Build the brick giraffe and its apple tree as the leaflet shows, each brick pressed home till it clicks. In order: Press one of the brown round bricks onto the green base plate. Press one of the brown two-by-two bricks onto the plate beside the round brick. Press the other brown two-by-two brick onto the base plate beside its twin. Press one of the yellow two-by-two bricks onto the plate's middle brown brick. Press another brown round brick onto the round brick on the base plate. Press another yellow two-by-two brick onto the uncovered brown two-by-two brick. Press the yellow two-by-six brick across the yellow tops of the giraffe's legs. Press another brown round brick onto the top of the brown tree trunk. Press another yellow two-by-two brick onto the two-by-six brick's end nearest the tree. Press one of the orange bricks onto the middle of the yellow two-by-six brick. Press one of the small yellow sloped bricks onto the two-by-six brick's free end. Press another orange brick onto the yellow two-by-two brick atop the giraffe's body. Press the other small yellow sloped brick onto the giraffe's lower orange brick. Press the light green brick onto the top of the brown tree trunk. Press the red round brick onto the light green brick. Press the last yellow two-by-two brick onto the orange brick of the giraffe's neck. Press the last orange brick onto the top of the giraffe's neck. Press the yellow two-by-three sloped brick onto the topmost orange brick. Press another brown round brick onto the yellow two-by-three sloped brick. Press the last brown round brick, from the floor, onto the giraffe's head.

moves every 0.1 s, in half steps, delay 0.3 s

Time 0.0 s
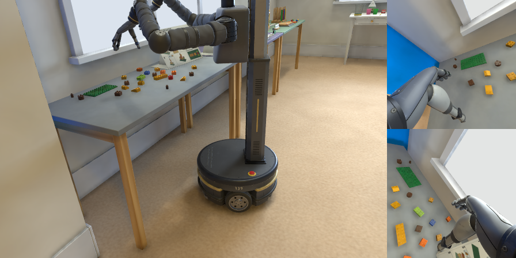C526 R424549725500600500400500508096t515488623i521606624m504606625r487607622l472604602e494547771 L410561622500600500600500492096t515512623i521394624m504394625r487393622l472396602e461546551

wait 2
Li501500500r500511501l500502501
Li502500500m501500500r500542494l502524507
Li502500500m502500500r502563467l506554496
Lr503550448l507561468
Ll505538455
Ll501510466
Ll500499484
Lr500499495l500499494
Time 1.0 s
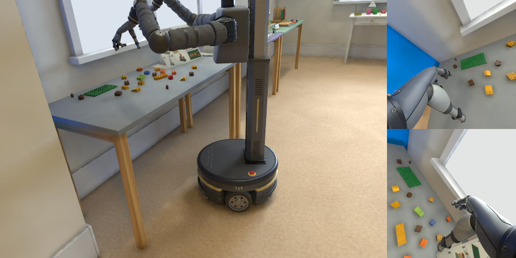C526 R424549725500600500400500508096t515488623i521606624m504606625r487607622l472604602e494547771 L410561622500600500600500492096t515512623i523394624m506394625r490460580l478459586e461546551

hold
Ri501500500r500489501l500498501
Ri502500500m501500500r500458494l502476507 Lr500500499
Ri502500500m502500500r502437467l506446496
Rm502500500r503450448l507439468
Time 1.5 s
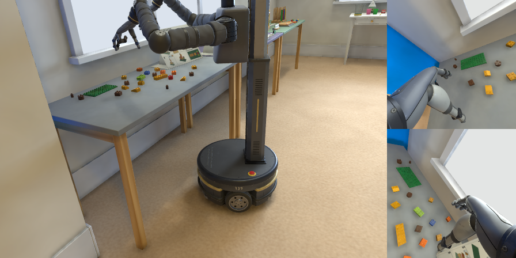C526 R424549725500600500400500508096t515488623i521606624m504606625r487604622l472604603e494547771 L410561622500600500600500492096t515512623i523394624m506394625r490459566l479461560e461546551

Rl505462455
Rl501489465
Rl500500486
Rr500501495l501500495
Rl501501497
